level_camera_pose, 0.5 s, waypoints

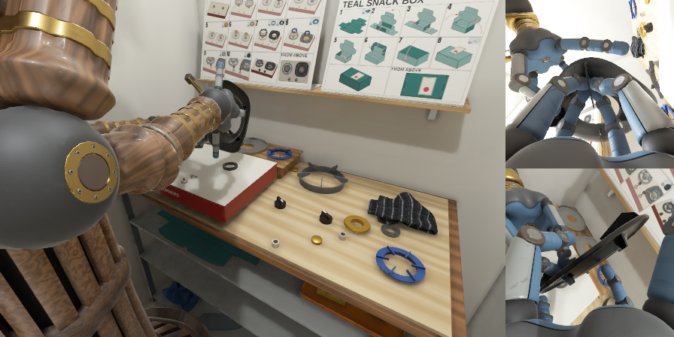R -119 231 846, -10 30 95, 99 11 7, 70, tips 0 -45 179, 146 0 158, 0 45 179, -145 0 158. L -148 295 834, 86 -9 -51, -11 93 -36, 0, tips 0 10 177, 10 -2 177, -1 -10 177, -10 2 178. Base. Camera 1362, -1 47 88, 100 1 0
R470558462490530595599511507070t500500500i500500500m500500500r500500500 L463574459586491449489593464000t500500500i500500500m500500500r500500500 B500500500

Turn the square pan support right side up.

R470557461490530595599511507071m500500499 L463574459586491449489593465000t500464469i452509452m502547455r549490452
